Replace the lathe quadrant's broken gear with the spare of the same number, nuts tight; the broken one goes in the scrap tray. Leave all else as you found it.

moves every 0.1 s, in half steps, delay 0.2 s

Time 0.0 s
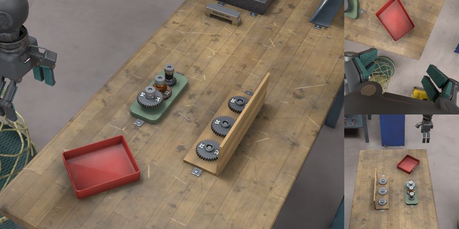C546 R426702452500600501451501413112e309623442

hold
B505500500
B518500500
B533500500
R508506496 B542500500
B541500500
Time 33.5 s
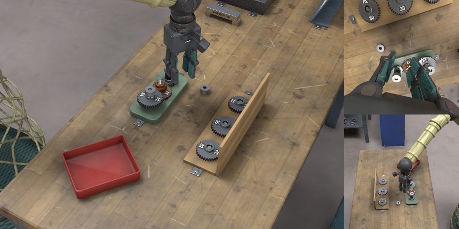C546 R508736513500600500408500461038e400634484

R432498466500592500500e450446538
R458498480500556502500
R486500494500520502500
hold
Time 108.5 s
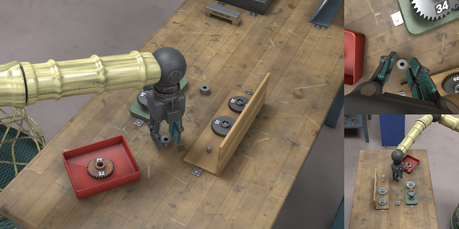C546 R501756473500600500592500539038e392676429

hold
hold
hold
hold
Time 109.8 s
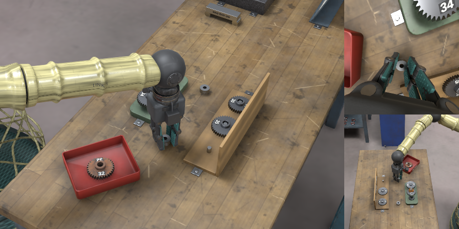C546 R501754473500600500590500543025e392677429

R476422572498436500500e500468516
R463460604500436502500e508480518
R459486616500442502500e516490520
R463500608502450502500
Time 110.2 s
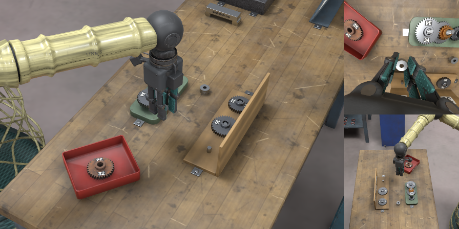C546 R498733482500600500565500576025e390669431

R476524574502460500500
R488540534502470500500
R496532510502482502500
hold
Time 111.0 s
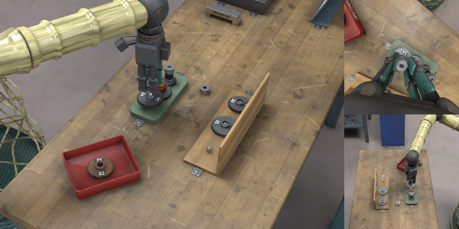C546 R490737504500600500524500597025e394670434

R500500500
R500502500
hold
hold
hold
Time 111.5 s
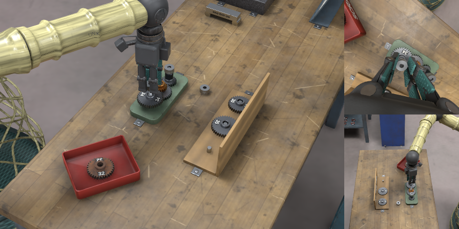C546 R490737504500600500524500597025e394670434

hold
R500504500
R498508500
R498510500
R500510500e502510496
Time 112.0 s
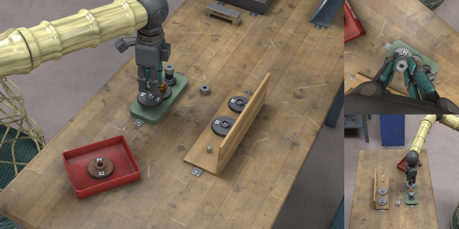C546 R490738504500600500524500597025e394670434

R500510500e502512496
R500510500
R500508502
R500508502
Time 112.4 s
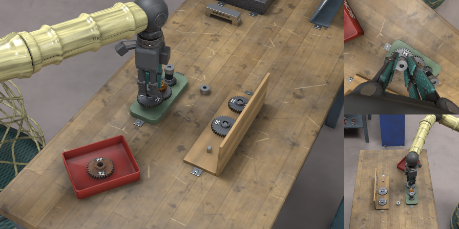C546 R490741504500600500524500597025e394672434

hold
R500508500
R500500500
hold
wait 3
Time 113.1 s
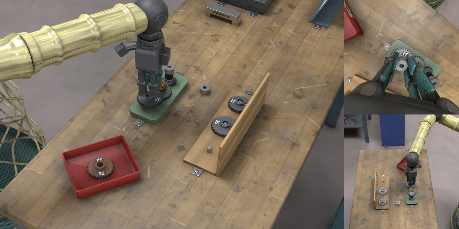C546 R490741504500600500524500597025e394672434

hold
R500500500500544500500
R500500500500586500500e496474510
R500502500498604500500
R500502500500606500500e496468516
R500502502500606500500e496468516
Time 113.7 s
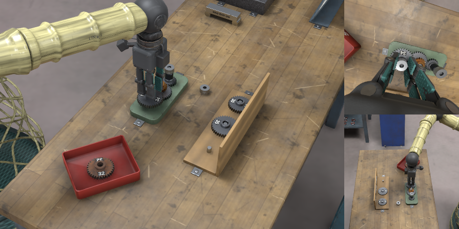C546 R490741504500600500560500580025e394669435

R500502502498608500500e496466520
R500502502498610500500
R500502502500610500500e494460524
R500502500500610500500e496460524
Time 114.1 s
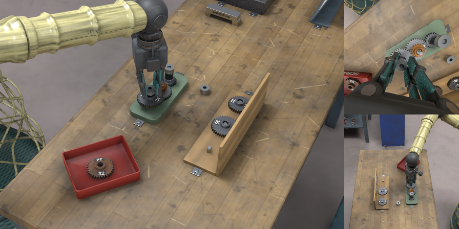C546 R490741504500600500599500512025e393662438

R500502500498610500500e496458528
R500502500498610500500
R500502502500610500500e494456536
R500502502498610500500e494458538
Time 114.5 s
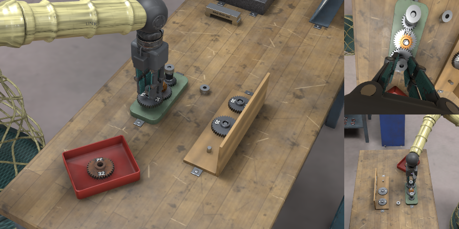C546 R490741504500600500577500436025e392653444

R500502500498610500500
R500502500500610500500e496454546
R500502500498610500500e496454548
R498502500498610500500
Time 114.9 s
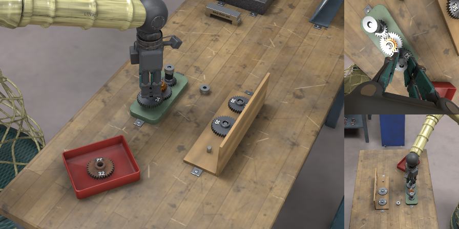C546 R490741504500600500506500400025e390644452

R498502500500610500500e496454558
R498502500498610500500e498456562
R498502500498610500500
R498500500498610500500e498460572
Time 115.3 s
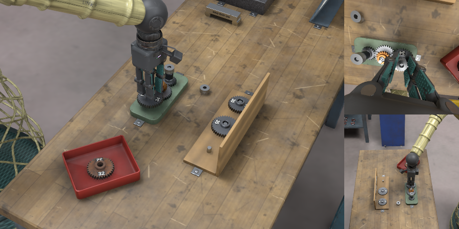C546 R490741505500600501431500427025e390634463

R498500500498610500500
R498500500498610500500
R498500500498606500500e499468582
R498500500498574500500
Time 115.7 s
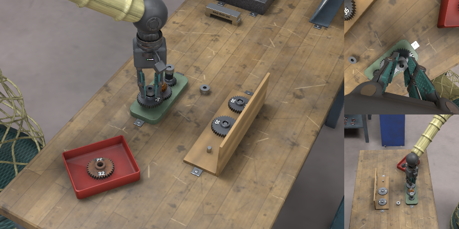C546 R490741505500600501400500501025e389626478

R498500500498530500500
hold
hold
R500500500500500500500
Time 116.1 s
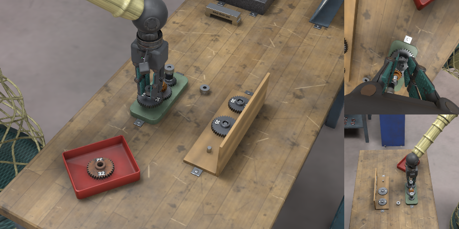C546 R490742505500600501410500543025e389621489

hold
hold
hold
R500500500500500500500
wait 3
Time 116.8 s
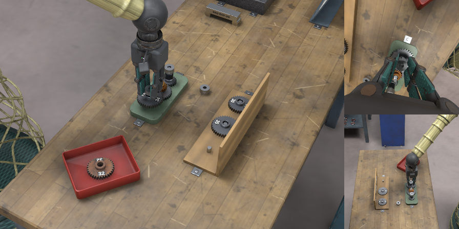C546 R490742505500600501410500544025e389621489

R500500500500498500510
hold
hold
hold
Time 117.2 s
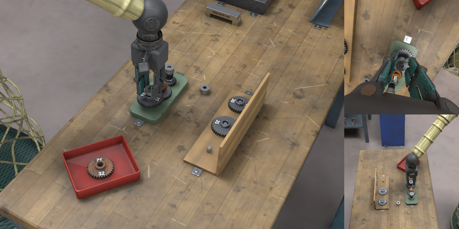C546 R490742505500600501410500544035e389621489

R500498502500494500500
R498498500498452500500
R498498500498406500500e498522434
R498500498500384500500
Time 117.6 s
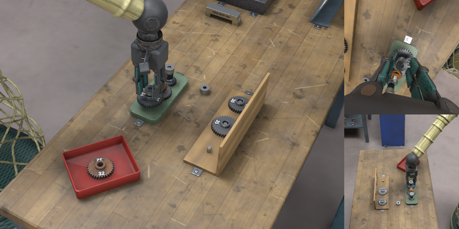C546 R490741505500600501408500539035e389621489

R500502498500382502500e501540412
R502500502500380502500
R502500502500380502500e505548424
R500500500500380500500
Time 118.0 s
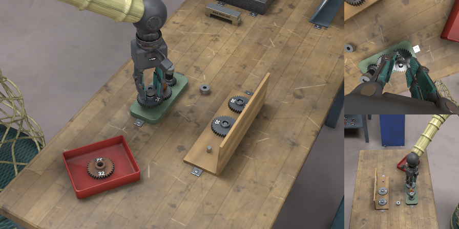C546 R490741504500600500410500456035e389627473

R500500500502380500500e504550434
R500500502500382502500e506552440
R500502502500386502500
R500502500500386500500e506550452
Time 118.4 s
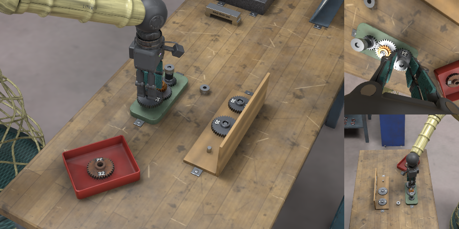C546 R490741504500600500478500403035e390637458

R500500502500386500500
R500500500500388500500e506548460
R500500502500390502500
R500500500500390502500e506546468
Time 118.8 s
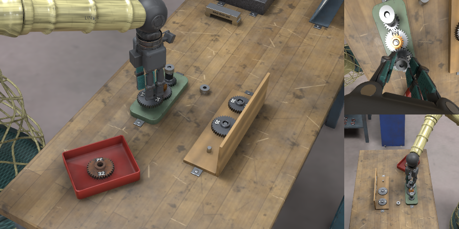C546 R490741504500600500558500419035e391648448

R500500500500392500500
R500502500500392500500e504542472
R500500502500390500500
R500500502500390502500e506540478
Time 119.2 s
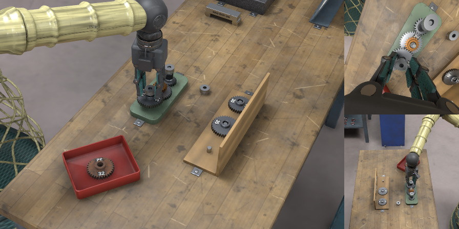C546 R490741504500600500599500486035e392657441

R500500500500392502500
R500502500500392500500e504540480
R500500500500392500500
R498500502500394500500e506534486
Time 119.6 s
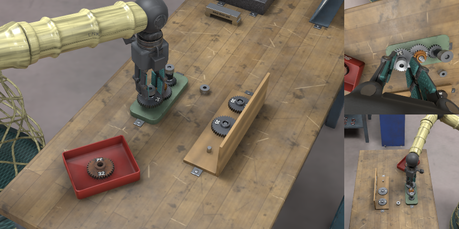C546 R490741504500600500578500562035e393665437

R500498502500424500500
R500502500500464500500
hold
hold
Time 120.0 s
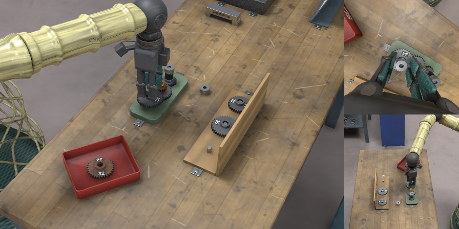C546 R490741504500600500525500597035e394672434

R500498500500502500484
hold
hold
hold
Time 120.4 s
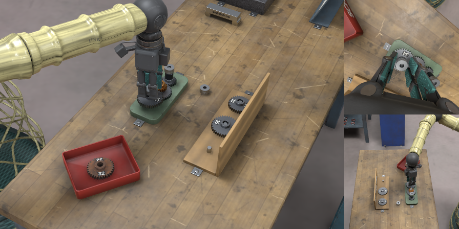C546 R490741504500600500524500597025e394672433

hold
R498500500500526500500
R500500500500568500490e498482508
R500500502500596500500
R500500502500606500500e496470514
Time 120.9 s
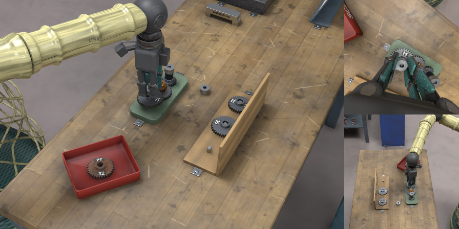C546 R490741504500600500531500595025e394671434

R500500502500606500500
R500500502500608500500e496466518
R500500502500610500500
R500500502500610500500e494462520
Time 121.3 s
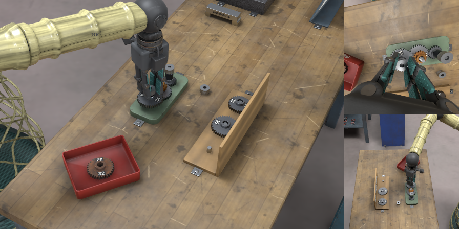C546 R490741504500600500587500549025e393665437

R500500502500610500500
R500500502500610500500e494460526
R500500502498610500500e496460530
R500500502498610500500
